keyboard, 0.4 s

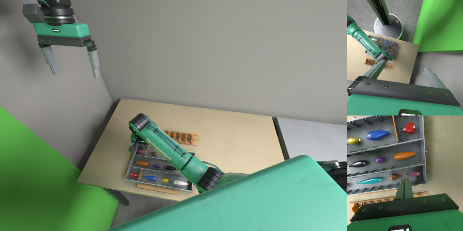R -142 745 392, 0 100 -1, -99 0 16, 1. L -280 268 384, -5 96 -28, -100 -2 9, 110. Base. Head -19 50. Camera 1648, 0 77 63, 100 0 0

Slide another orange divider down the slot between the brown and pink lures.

R> a1 f5 s3 x1
